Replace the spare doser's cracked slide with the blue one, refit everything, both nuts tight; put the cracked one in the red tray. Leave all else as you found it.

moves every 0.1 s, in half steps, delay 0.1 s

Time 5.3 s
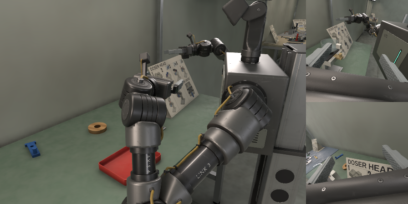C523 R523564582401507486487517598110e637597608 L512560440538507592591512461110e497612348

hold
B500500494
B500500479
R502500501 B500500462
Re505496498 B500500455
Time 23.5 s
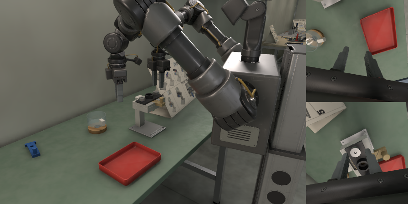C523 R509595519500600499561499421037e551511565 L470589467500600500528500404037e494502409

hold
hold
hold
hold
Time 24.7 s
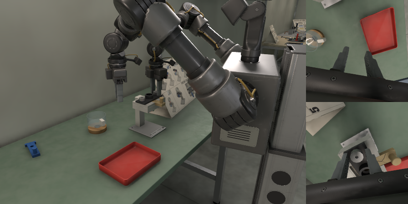C523 R507602519500600500559500419037e547516565 L470589467500600500528500404037e494503409

R500500500
hold
hold
hold
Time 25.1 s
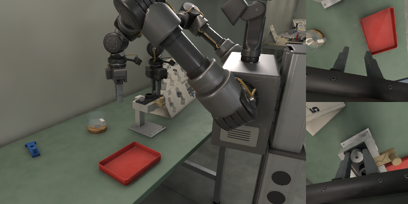C523 R507603519500600500559500419026e547516565 L470589467500600500528500404037e494503409

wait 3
R500498500500454500500
R500498500500406500500e508486493
R500498500500382500500
R500498500499380502500
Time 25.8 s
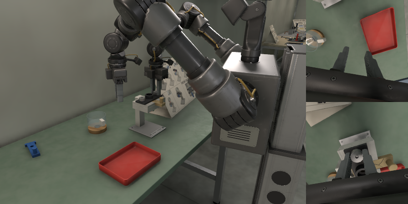C523 R507603519500600500580500440025e547515564 L470589467500600500528500404037e494503409

R500498500499382502500e509482491
R500498500500380500500
R500498500500382500500
R500498500500382500500e510484490
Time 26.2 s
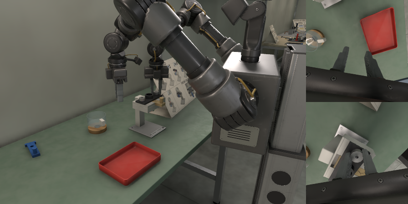C523 R507603519500600500598500520025e549512562 L470589467500600500528500404037e494502409

R498498499500380500500
R498498499500380500500
R498498499500380500500e510484490
R498498499500380500500
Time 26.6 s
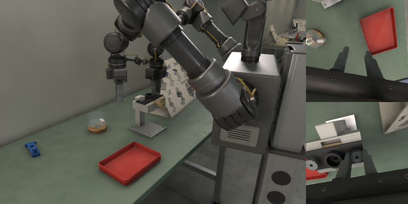C523 R507602519500600500552500586025e550509560 L470589467500600500528500404037e494503409

R498498499500380500500
R498498499498382499500e509484487
R498498499498380499500
R498498499500382500500
